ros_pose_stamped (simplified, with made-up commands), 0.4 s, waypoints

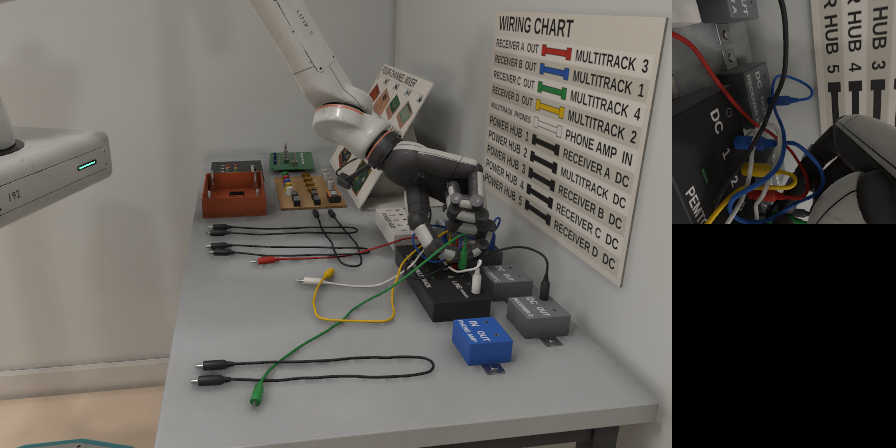R 756 164 60, 36 -61 -70, 87 49 2, 0, tips 23 54 155, 26 79 157, 9 64 89, -14 61 79, -32 59 72. Base. Camera 748 -704 422, -20 92 -34, 98 21 0
pose: {position: {x: 0.7562, y: 0.1636, z: 0.0600}, orientation: {x: 0.470, y: 0.794, z: -0.187, w: 0.337}}
gripper: {position: 0.0000}
thumb: {thumb_x: 0.0234, thumb_y: 0.0536, thumb_z: 0.1550}
index: {index_x: 0.0261, index_y: 0.0790, index_z: 0.1575}
middle: {middle_x: 0.0095, middle_y: 0.0641, middle_z: 0.0889}
ring: {ring_x: -0.0140, ring_y: 0.0612, ring_z: 0.0790}
little: {little_x: -0.0316, little_y: 0.0591, little_z: 0.0717}
base: {forward: 0.0000, left: 0.0000, turn_left: 0.000}

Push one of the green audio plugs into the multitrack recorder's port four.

pose: {position: {x: 0.7538, y: 0.1652, z: 0.0569}, orientation: {x: 0.469, y: 0.795, z: -0.189, w: 0.336}}
thumb: {thumb_x: 0.0264, thumb_y: 0.0690, thumb_z: 0.1471}
index: {index_x: 0.0288, index_y: 0.0634, index_z: 0.1484}
middle: {middle_x: 0.0095, middle_y: 0.0637, middle_z: 0.0890}
ring: {ring_x: -0.0142, ring_y: 0.0614, ring_z: 0.0789}
little: {little_x: -0.0311, little_y: 0.0590, little_z: 0.0717}
base: {forward: -0.0001, left: 0.0002, turn_left: 0.000}
